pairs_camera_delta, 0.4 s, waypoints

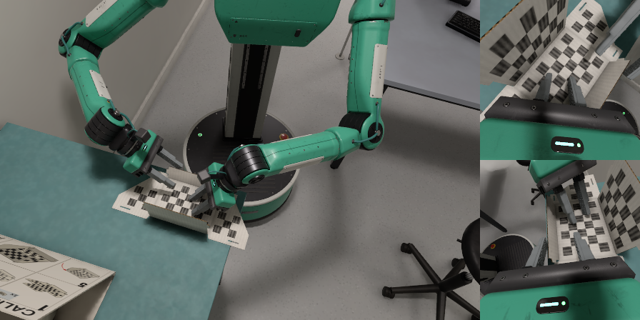R -176 37 946, 70 56 45, -25 78 -58, 50. L -116 115 940, -67 51 55, -22 -83 51, 30. Camera 879, 9 -53 -84

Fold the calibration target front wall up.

R: position x=-1 y=+8 z=+20 rotation rx=+3.0 ry=+1.1 rz=+0.0 grip=-32 | L: position x=-1 y=+2 z=+7 rotation rx=+0.5 ry=+0.7 rz=-0.1 grip=+1
